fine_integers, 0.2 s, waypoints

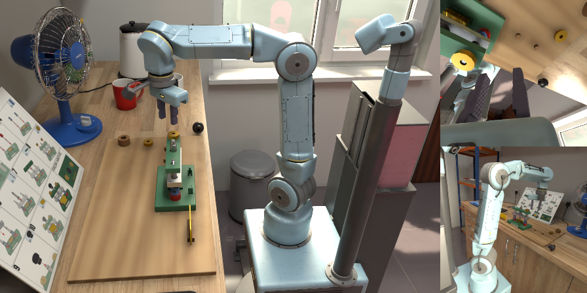R 426 -28 173, 1 0 -100, 68 -73 0, 35. Base. Camera 358 889 664, -8 -84 -54, -100 8 1
42620,-2770,17265,29206,11556,110,3507,0,0,0

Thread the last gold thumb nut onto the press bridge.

43701,-4370,16423,26356,17031,-14,3507,2,13,1
